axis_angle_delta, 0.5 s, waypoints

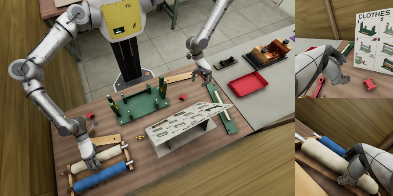R 761 -435 860, 40 0 -91, 91 0 40, 63, tips 12 12 134, 24 91 135, 7 91 135, -11 92 131. L 595 288 954, 24 -30 -92, -78 -63 0, 46, tips 13 -20 134, 26 -81 135, 7 -82 135, -11 -44 71. Base. Camera 914 -155 1687, -42 13 -90, 39 92 -5

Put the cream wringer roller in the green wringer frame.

right position: 0.1 0.0 -0.3; rotation: -0.59 -0.78 -0.18 0.1; gripper: 5.1; thumb: 0.1 0.6 0.0; index: 0.0 -0.6 0.0; middle: 0.0 -0.5 0.0; ring: 0.0 -0.5 0.0
left position: 0.0 0.0 0.0; thumb: 0.0 0.0 0.0; middle: 0.0 0.0 0.0; ring: 0.0 0.0 0.0
